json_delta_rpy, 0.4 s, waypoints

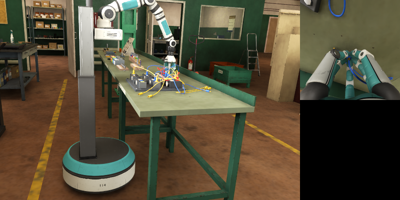R 619 95 906, 0 0 -100, 38 93 0, 7, tips 0 -15 148, 12 -5 147, 6 7 147, -7 8 147, -14 -5 147. Base. Camera -137 -2013 1259, 26 93 -26, 97 -26 4

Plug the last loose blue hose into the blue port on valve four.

{"arm": {"position": {"x": 0.0, "y": 0.2, "z": 14.8}, "grip": 0.00, "thumb": {"thumb_x": 0.0, "thumb_y": 20.2, "thumb_z": -6.1}, "index": {"index_x": -3.0, "index_y": 2.4, "index_z": -1.9}, "middle": {"middle_x": -6.5, "middle_y": -5.5, "middle_z": -3.0}, "ring": {"ring_x": 9.3, "ring_y": -8.8, "ring_z": -6.1}, "little": {"little_x": 4.2, "little_y": 0.6, "little_z": -2.3}}}
